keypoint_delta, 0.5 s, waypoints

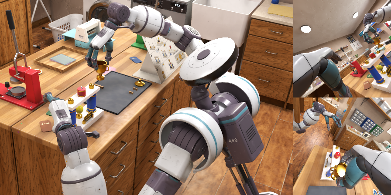R -150 814 1673, 1 100 0, -73 1 -68, 50, tips 21 23 153, 34 93 155, 9 93 154. L -286 859 1271, -38 66 65, 33 75 -57, 119, tips 21 14 152, 30 -130 154, 6 -130 154. Base. Camera 1081, 4 51 86, 100 -8 0

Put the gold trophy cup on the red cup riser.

R447466417498501472497499524t501518497i499490498m500492498 L500499500501500499501501500i500500500m500500500
